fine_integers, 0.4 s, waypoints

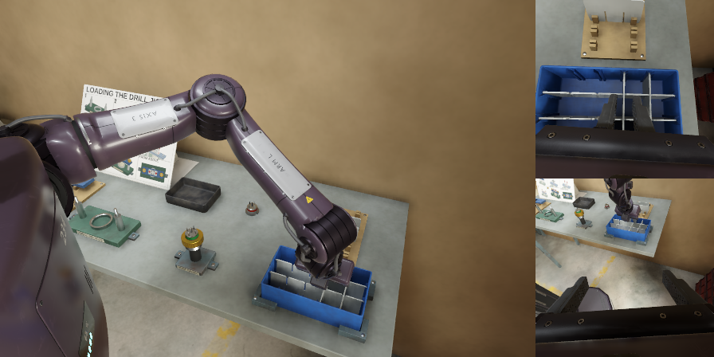R 363 -301 317, 26 78 -57, 95 -32 0, 110. L 566 142 89, 39 37 -84, 69 -73 0, 22. Base. Camera 243 -303 735, 30 76 -58, 93 -37 0
36332,-30062,31663,-19418,-13919,-10127,11000,56613,14247,8876,-26281,-10451,-7699,2210,0,0,0

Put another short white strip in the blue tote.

36284,-30008,31698,-19422,-13922,-10124,11000,58671,16754,11621,-28164,-6861,-8200,2210,1,-9,-1
